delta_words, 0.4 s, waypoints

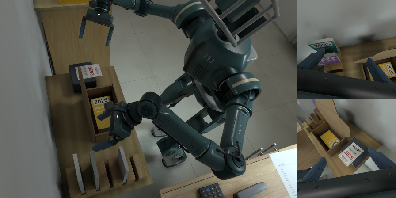R -111 813 806, -17 65 -74, -97 0 22, 110. L -38 744 332, -66 74 -11, 2 17 99, 110. Base. Camera 1036, 14 84 53, 99 -16 0

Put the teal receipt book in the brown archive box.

R right 0 L left 19 down 1 near 69 tipaway 5 ccw 13 tipleft 11
